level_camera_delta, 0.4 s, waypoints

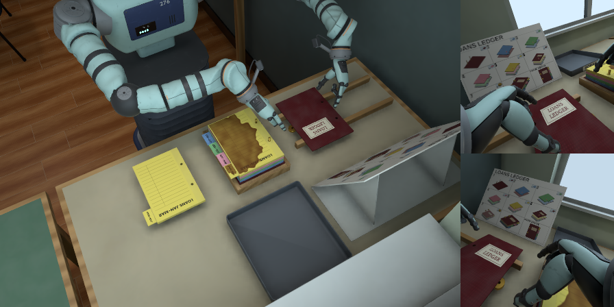R 94 920 747, 45 87 22, 44 0 -90, 50, tips 13 -3 104, 13 82 105, 5 36 63. L 258 923 835, -42 88 -22, -47 -1 88, 50, tips 12 4 104, 13 -82 105, 5 -37 62. Base. Camera 1809, -4 83 56, 100 5 0

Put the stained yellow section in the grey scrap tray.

R357498433492500518499t500501500i499500500m500500500 L355496432511500478499t500500500i500500500m500500500 B500500500
